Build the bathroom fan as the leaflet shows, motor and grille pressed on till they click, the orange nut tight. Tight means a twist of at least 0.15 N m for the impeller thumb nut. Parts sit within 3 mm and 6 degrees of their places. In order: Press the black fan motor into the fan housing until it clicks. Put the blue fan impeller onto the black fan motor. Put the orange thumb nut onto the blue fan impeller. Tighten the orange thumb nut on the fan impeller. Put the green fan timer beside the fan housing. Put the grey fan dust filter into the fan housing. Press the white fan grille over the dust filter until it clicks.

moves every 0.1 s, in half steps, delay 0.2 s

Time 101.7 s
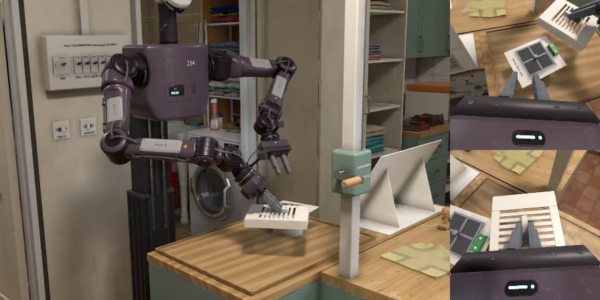C511 R540619641570570489484500401011e414572662 L550609710526571434407500462029e560524820

R513482532500462500500
R511486533500462500500
R510490532500462500500
R509492530500462500500
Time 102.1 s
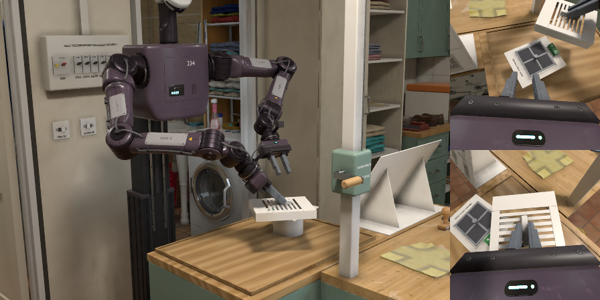C511 R543615647570570509513500401011e420567658 L550609710526571434407500462029e560524820

R510494532500462500500
R509496530500462500500
R507500531499462499500
R507502531499462499500
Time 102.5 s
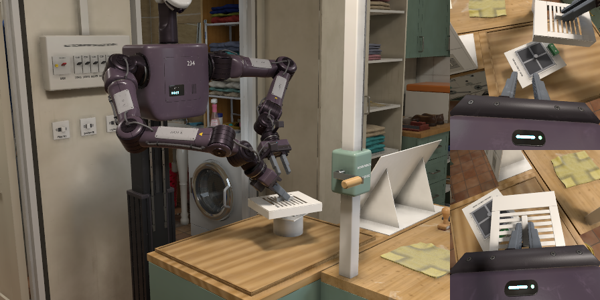C511 R546614654565570529541500409011e428562656 L550609710526571434407500462029e560524820

R507504531500462500500
R506504530500462500500e584438512
R504504529500466500500e585434520
R503504521500470500500e589434538
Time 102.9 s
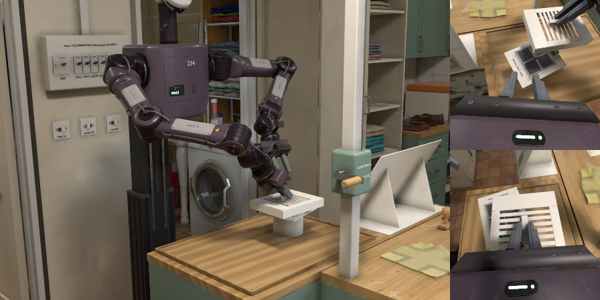C511 R548615661554570547566500425011e441554656 L550609710526571434407500462029e560524820

R501504518500478500500
R498496510497486500500
R494494505
R493494504500498500500
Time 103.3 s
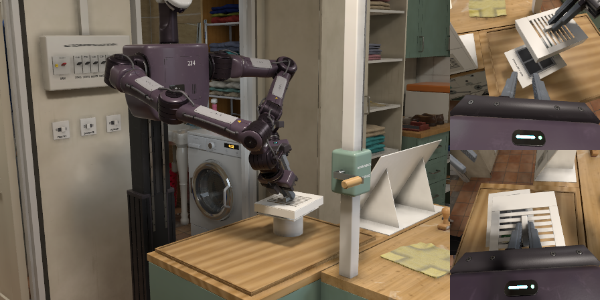C511 R550617665543570557580500440011e458542662 L550609710526571434407500462029e560524820

hold
hold
hold
hold
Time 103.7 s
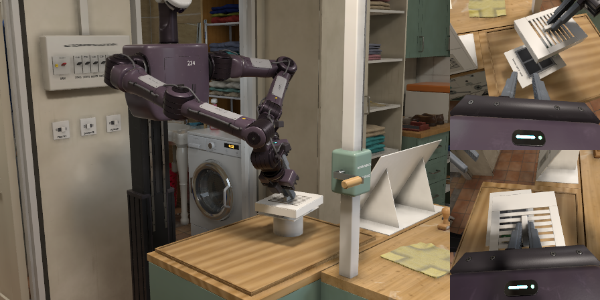C511 R550616665542570557581500441011e462539665 L550609710526571434407500462029e560524820

hold
R493500528
R495500554e462532473
R495498572e450534469
R498498583e463524480
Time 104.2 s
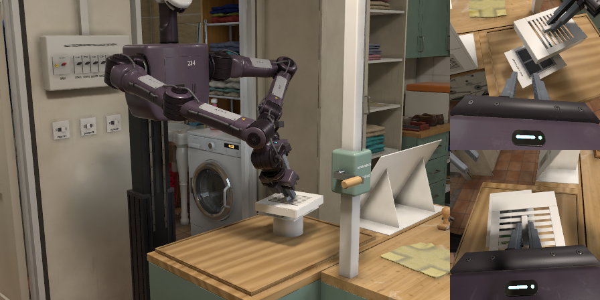C511 R551617667542571557581500441011e461541664 L550609710526571434407500462029e560524820

R499508574e483518496
R500518554
R499528528
R497536508
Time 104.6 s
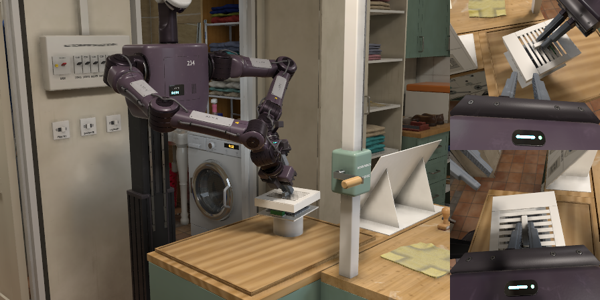C511 R551618683542571557581500441011e451547659 L550609710526571434407500462029e560524820

R496536498
R496530501e516498515
R494528500e515496511
R492536500e513504515
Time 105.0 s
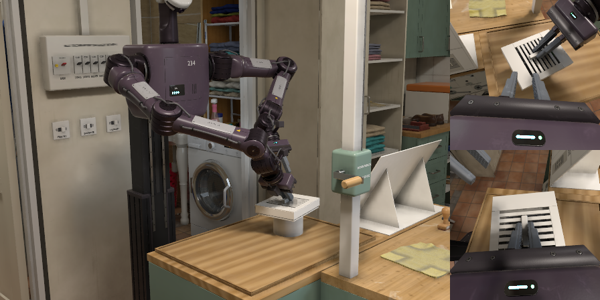C511 R552625686542570558581500441011e453550662 L550609710526571434407500462029e560524820

R492538500e511508515
hold
hold
R492538497
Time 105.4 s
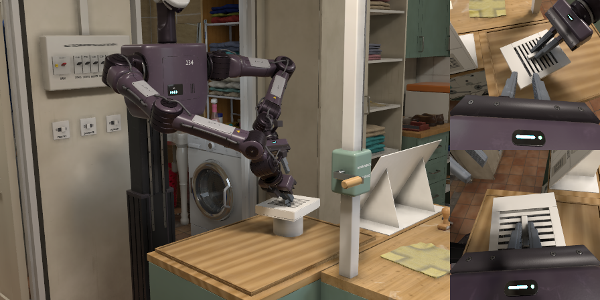C511 R552625687544568558581498441011e454549663 L549609711527570434407500462029e561523820

hold
hold
R492542500
R493546498
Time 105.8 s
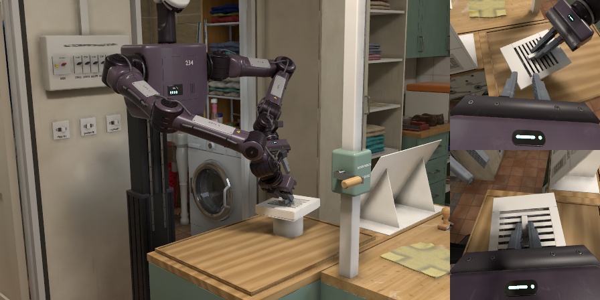C511 R552625687544568559581499441011e454549663 L550609710527571434407500462029e561524819

hold
hold
hold
R492524497
R492502497
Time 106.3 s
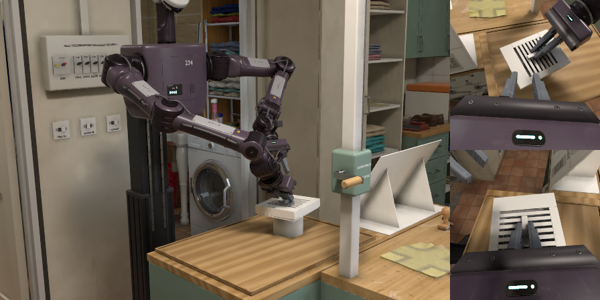C511 R552625687544568559581498442011e455549663 L549609711527570434407500462029e561524819

R492474497
R490448495
R478438485
R461454463
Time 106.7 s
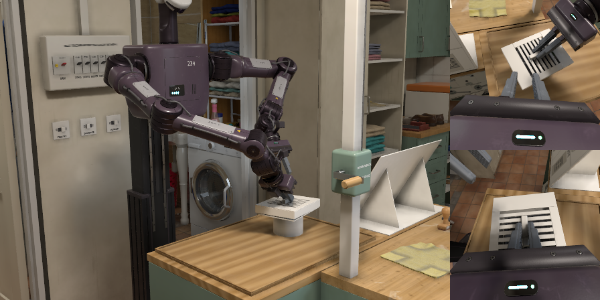C511 R552624686542570558581500441011e452548660 L551609710526571434407499462029e561524820

R448476440
R440492422
R437500414
R439500415
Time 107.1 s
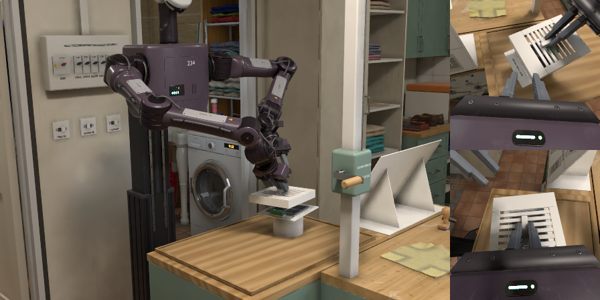C511 R545614678542571557581499441011e444544653 L550609711526571434407500462029e560524820

R443500425
R448498437
R460498453e489478491
R472498466e499480493
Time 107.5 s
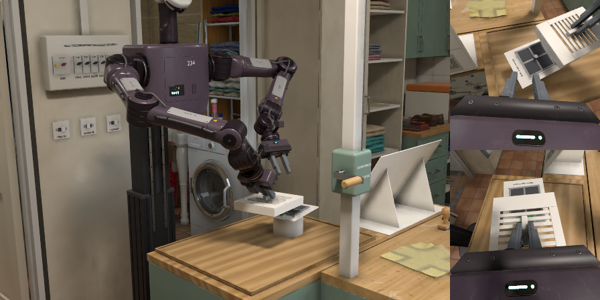C511 R533615660542570557581500441011e436541647 L550609710526571434407500462029e560524820

R485498484e504488499
hold
R497500503
hold
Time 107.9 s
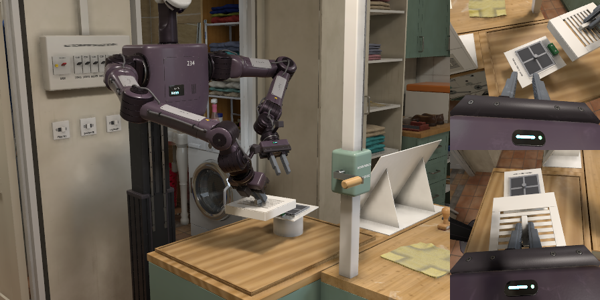C511 R526615652542570557581500441011e433538645 L550609710526571434407500462029e560524820

hold
hold
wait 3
R496498504 L498512480
L498526456500502500500
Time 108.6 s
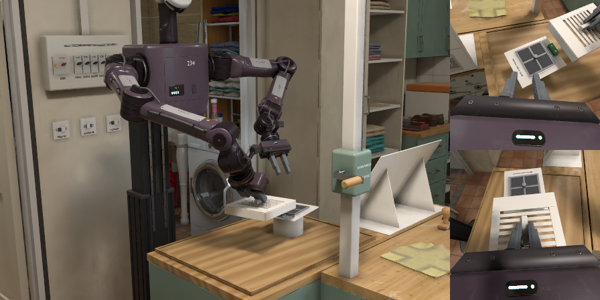C511 R527615652542570557581500441011e433538645 L550609710526571434407500462029e560523820

R497500500 L499540433500504500500
L501550421500506500500
L499550422499506499500
L497546432501504499500
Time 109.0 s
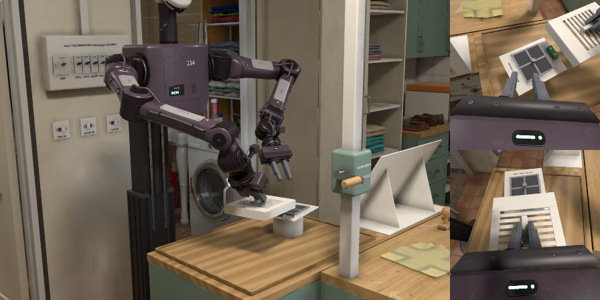C511 R526615652542570557581500441011e433538645 L550614702525571434407500464029e564527809

L498538450501504499500
L502530466
L504526478
L502524485
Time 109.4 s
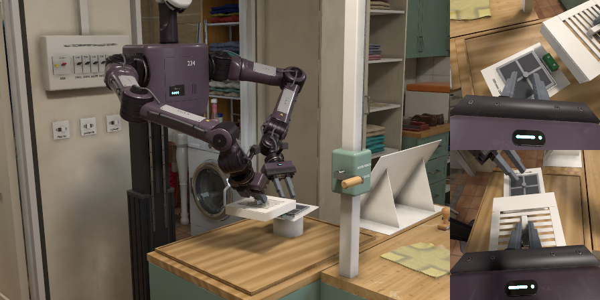C511 R527615652542570557581500441011e433538645 L551625686523571434405500467029e566533791

L500516492
hold
hold
L498498504500500500471
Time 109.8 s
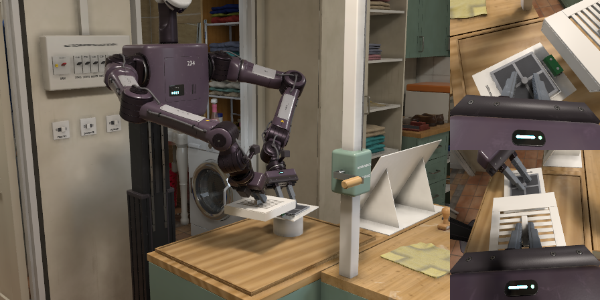C511 R526615652542570557581500441011e433538645 L552630682523571433405500468029e566536786

hold
L499498501
hold
hold
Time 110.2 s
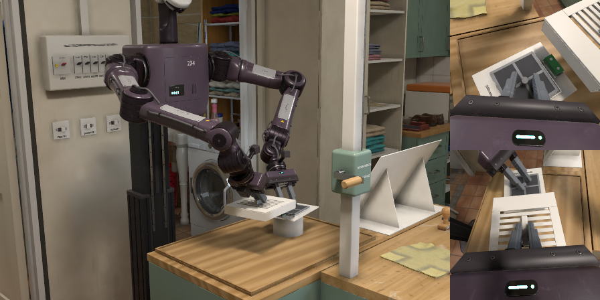C511 R526615652542570557581500441011e433538645 L552630682523571433405500468024e566536786

hold
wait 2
L496498504
L493498504
L494500503501500501500e500498492
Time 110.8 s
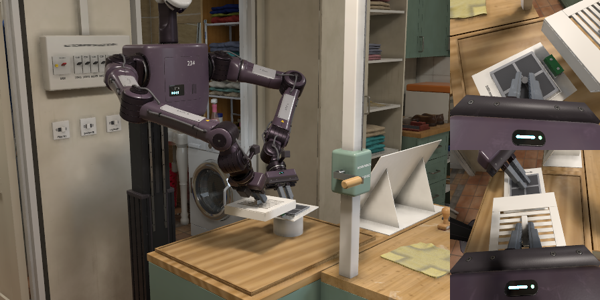C511 R526615652542570557581500441011e433538645 L552630682523571433405500468013e566536786

L497502503503500506500e501496489
L499502501
hold
hold
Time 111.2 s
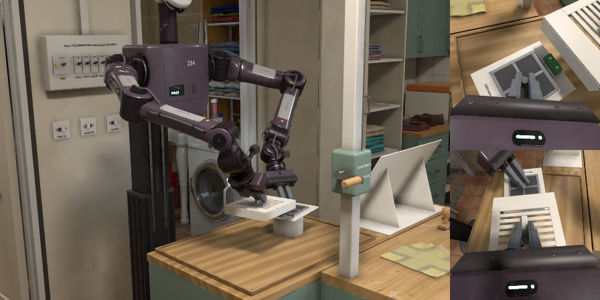C511 R526615652542570557581500441011e433538645 L551631682522572434405499468013e566536786

hold
L499500501500500500516
hold
hold
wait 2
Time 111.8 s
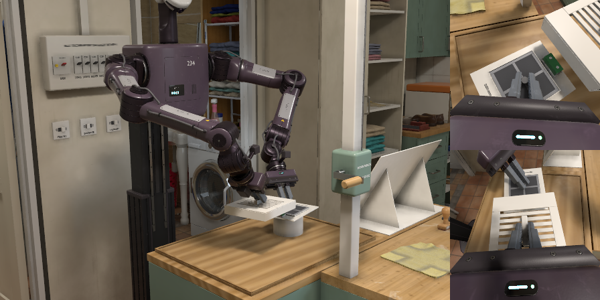C511 R526615652542570557581500441011e433538645 L551631682521572434405499467015e566536785

hold
L497488506
L495472513
L492456527
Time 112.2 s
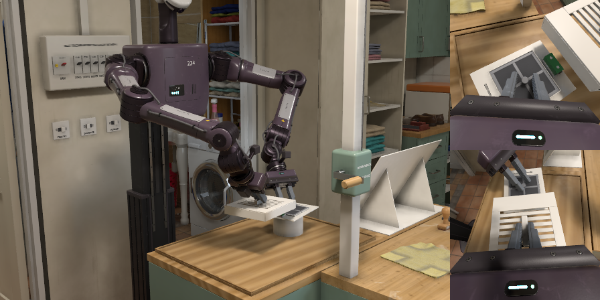C511 R527615652542570557581500441011e433538645 L551631682521572434405498467029e566536785

L489448545
L492446559
L491450570
L493456569
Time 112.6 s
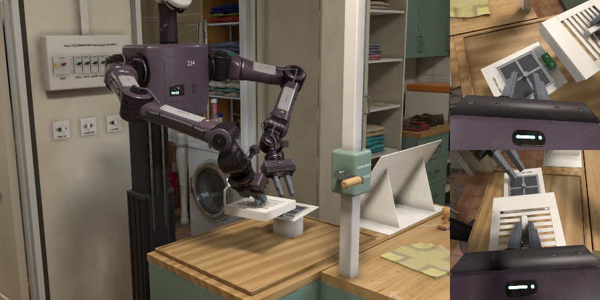C511 R526615652542570557581500441011e433538645 L550621690521572434405498467029e567531793

L494464559
L495472545
L494480532
L495488518
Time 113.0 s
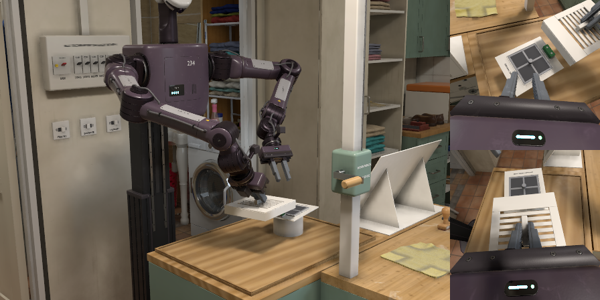C511 R526615652542570557581500441011e433538645 L549612704521572434405498467029e564526811

hold
L497498503
hold
hold
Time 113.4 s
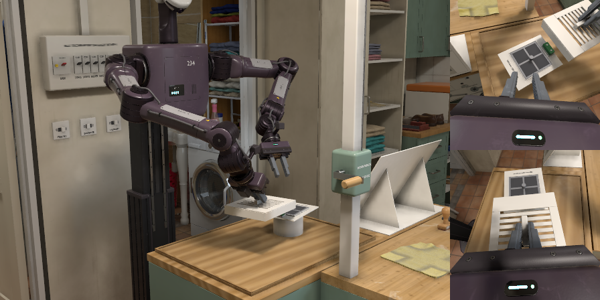C511 R527615652542570557581500441011e433538645 L549610707521572434405498468029e562524817

hold
R510498520
R525500542501500499500
R541500563
R553502576501500499500
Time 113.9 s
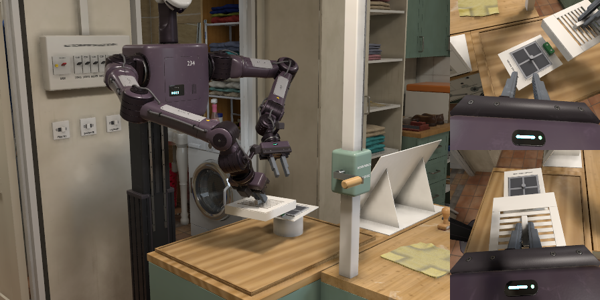C511 R528615653542570557581500441011e434538645 L549610707521572434405498467029e562524817

R560500583501500499500
R558500585503500500500
R554502580
R548504570501502499500
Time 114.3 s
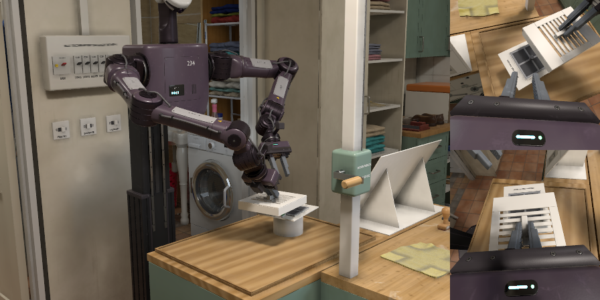C511 R539616669542569558581500441011e440541649 L549610707521572434405498467029e562524817

R534512553
R520520533501500499500
R508528517
R500528506
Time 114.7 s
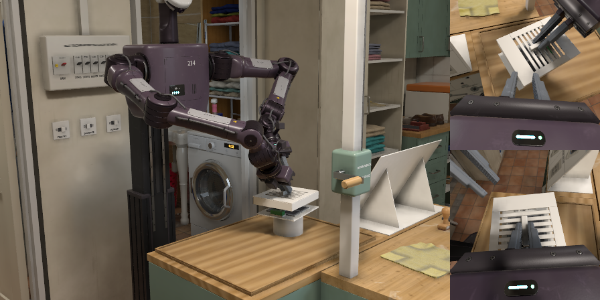C511 R551617684543569559581501441011e449544656 L549610707521572434405498467029e562524817

R496516501
hold
hold
hold
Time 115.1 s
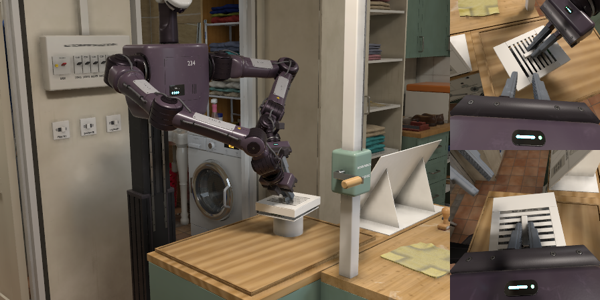C511 R552623686543568560581501441011e453546659 L549610707521572434405498467029e562524817

hold
R494500500
R496504498
R494510500
R496512501
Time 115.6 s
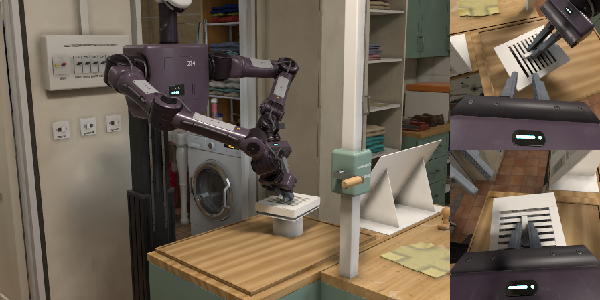C511 R552623686543568559581501441011e452546659 L549610707521572434405498467029e562524817

R496516501
R496518501
R494524500
R496530501
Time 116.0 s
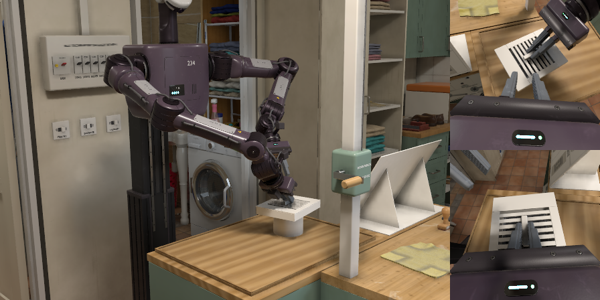C511 R552626686543567560581501441011e454547661 L549610707521572434405498467029e562524817

R496532501
hold
hold
hold
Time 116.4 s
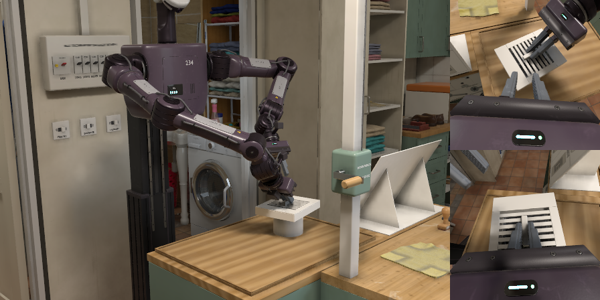C511 R552626686544567560581500441011e455547662 L548610707521572434405498467029e562524816

R496514501
R496498501497502503518
R496496501
hold
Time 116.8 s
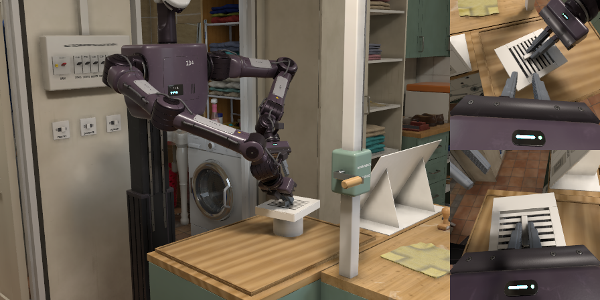C511 R552626686543567560581500441011e455547662 L549610707521572434405498467029e562524816

hold
R494496500
R496496501
R496494498
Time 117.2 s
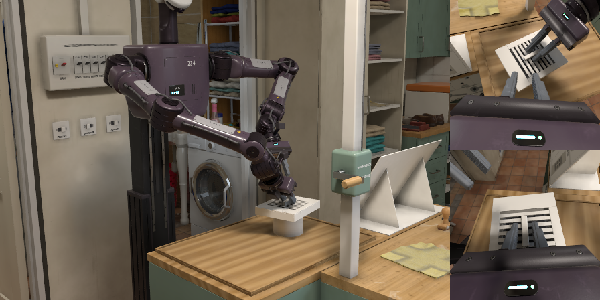C511 R552626686543568560581501441029e453547660 L549610707521572434405498467029e562524817

R492478494
R485456487
R473436470
R464426457e469472463
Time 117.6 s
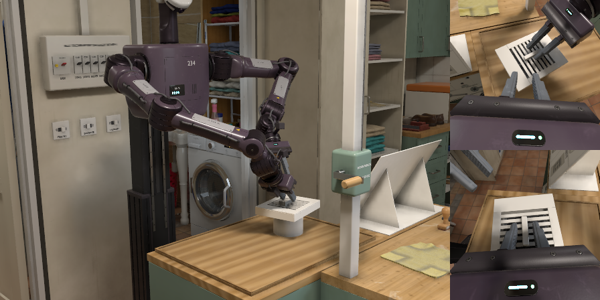C511 R551623685543568559581500441029e452546659 L549610707521572434405498467029e562524817

R461432454e470474467
R465444459e474474475 L497500500
R473458468e485480484
R481470479
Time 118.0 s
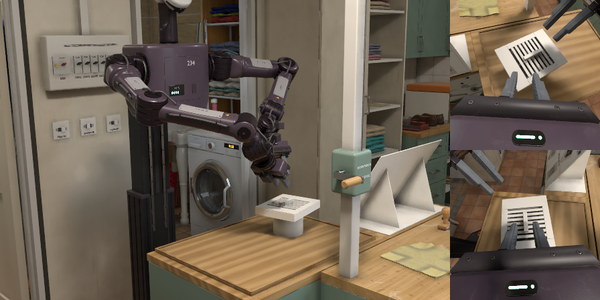C511 R544609676543568559580500441029e443541651 L548610707521572434405498467029e562524817

R488486492
hold
hold
hold
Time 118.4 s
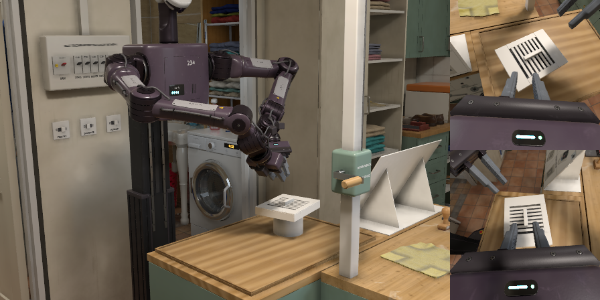C511 R541603671543568559580500441029e439538648 L549610707521572434405498467029e562524817

hold
hold
hold
hold
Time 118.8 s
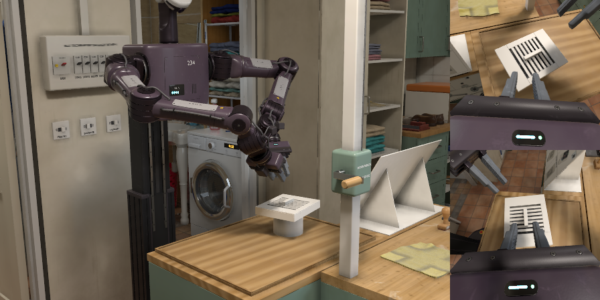C511 R541603671543568559581501441029e439538648 L549610707521572434405498467029e562524817

hold
hold
hold
hold
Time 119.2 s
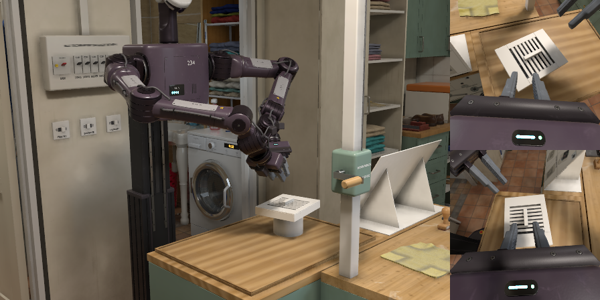C511 R541603671543568559581501441029e439538648 L549610707521572434405498467029e562524817

done
